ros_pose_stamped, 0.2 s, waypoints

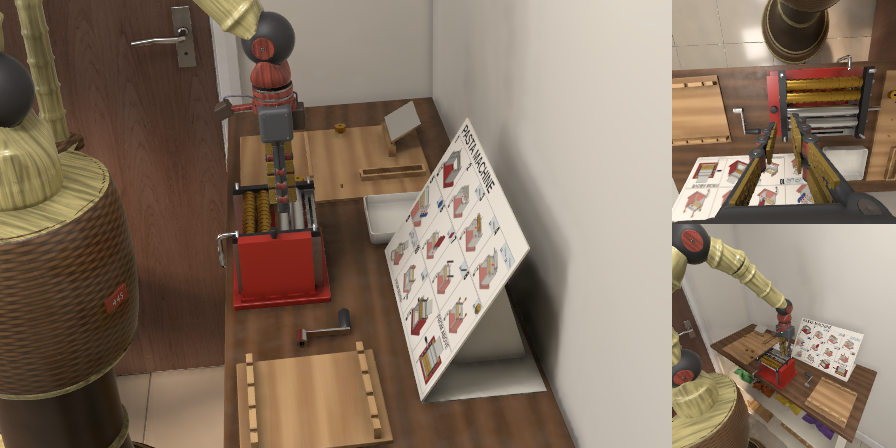R 480 132 198, 0 0 -100, -48 88 0, 22. Base. Camera 1177 -1131 1026, -37 77 -52, 91 40 -5
pose: {position: {x: 0.4804, y: 0.1325, z: 0.1979}, orientation: {x: -0.248, y: 0.969, z: 0.002, w: 0.002}}
gripper: {position: 0.0223}
base: {forward: 0.0000, left: 0.0000, turn_left: 0.000}

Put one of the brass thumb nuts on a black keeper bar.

pose: {position: {x: 0.4807, y: 0.1329, z: 0.2033}, orientation: {x: -0.247, y: 0.969, z: 0.002, w: 0.001}}
